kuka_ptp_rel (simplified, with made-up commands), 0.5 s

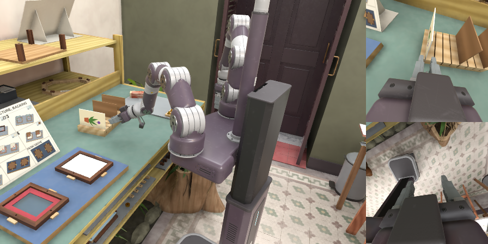R joints 53 -5 40 116 0 27 -52, 224 -402 172, 0 -1 -100, -1 -100 1, 71. L joints -30 48 38 65 70 -45 -33, 623 35 100, 81 30 -51, 34 -94 -1, 19. Torso joints 788. Base. Camera -390 905 786, 49 -74 -46, -82 -57 6

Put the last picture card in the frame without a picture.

R: PTP_REL {A1 -0.08, A2 0.02, A3 -0.01, A4 -0.03, A5 -0.04, A6 0.02, A7 0.12}
L: PTP_REL {A1 3.06, A2 5.69, A3 -3.78, A4 -4.98, A5 -0.41, A6 2.76, A7 -3.58}
